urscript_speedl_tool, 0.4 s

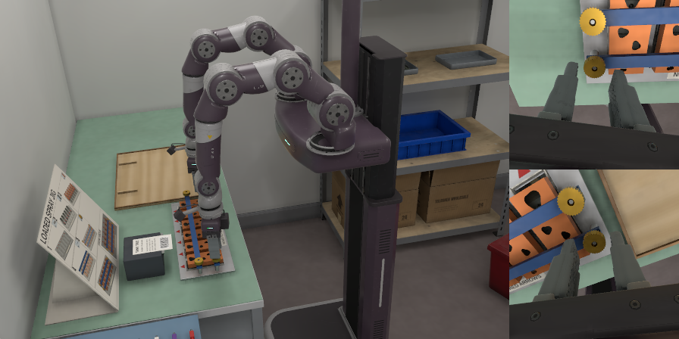R -242 957 1658, 0 100 0, 8 0 100, 36. L -162 948 1271, 1 100 0, 2 0 100, 36. Base. Camera 1031, -3 48 88, 100 5 0

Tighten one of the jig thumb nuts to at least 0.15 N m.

speedl(in_tool([-0.001, 0.000, 0.000, 0.00, 0.00, 0.00]), a=5) # right
rq_move(157) # right
speedl(in_tool([0.002, -0.001, 0.019, 0.00, 0.00, 0.00]), a=5) # left
rq_move(158) # left
set_base([0.000, 0.000, 0.000])
